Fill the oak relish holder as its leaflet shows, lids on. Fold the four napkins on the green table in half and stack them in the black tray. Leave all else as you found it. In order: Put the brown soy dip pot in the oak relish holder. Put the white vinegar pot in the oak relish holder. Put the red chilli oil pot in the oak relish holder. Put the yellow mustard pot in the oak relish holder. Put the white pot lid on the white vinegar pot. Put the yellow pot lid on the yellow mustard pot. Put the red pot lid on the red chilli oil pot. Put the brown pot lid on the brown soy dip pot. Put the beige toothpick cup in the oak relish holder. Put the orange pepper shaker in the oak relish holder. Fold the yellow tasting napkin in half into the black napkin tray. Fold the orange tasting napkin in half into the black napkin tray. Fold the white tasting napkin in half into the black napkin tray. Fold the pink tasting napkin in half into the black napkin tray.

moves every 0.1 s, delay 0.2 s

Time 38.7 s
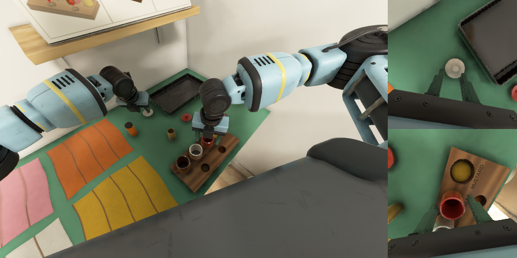C555 R515611312500600500597500478066e589535315 L444613352500594534600500498034e405551267 E481554

R500492500
R500484500e503494498
R500476500e503492498
R505473501
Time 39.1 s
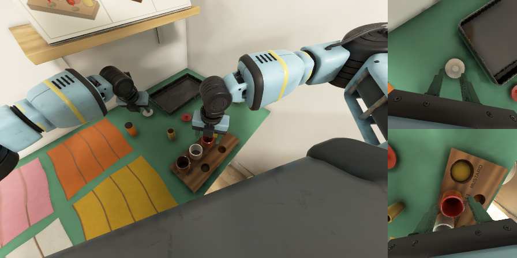C555 R515608312500600500597500477066e589534315 L444614352500594534600500498034e405551267 E481554

R515473500
R525474501
R537485501500501500500
R544490502e545502478
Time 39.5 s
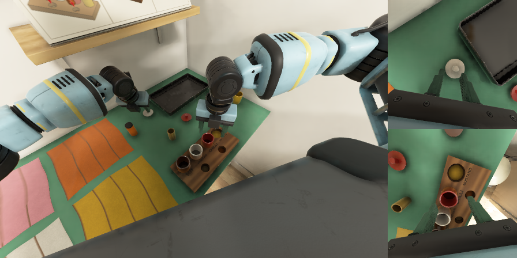C555 R523595312500600500597500477066e597528311 L444613352501594534600500498034e405551267 E481554

R545491502499501500500e545507475
R544491502
R544490502500501499500
R541491502
